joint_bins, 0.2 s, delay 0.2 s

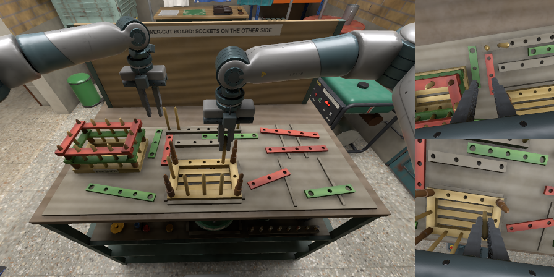R joints 101 26 -98 115 -83 83 -91, 524 -71 165, 1 0 -100, -1 -100 0, 11. L joints 98 33 -93 89 97 -91 56, 673 173 188, -2 -1 -100, 0 -100 1, 30. Torso joints 715. Base. Camera 151 -14 601, 68 -1 -73, -2 -100 -1

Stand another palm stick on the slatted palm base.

123 128 126 129 122 126 129 0 127 122 129 116 127 127 122 60 128 128 128 128
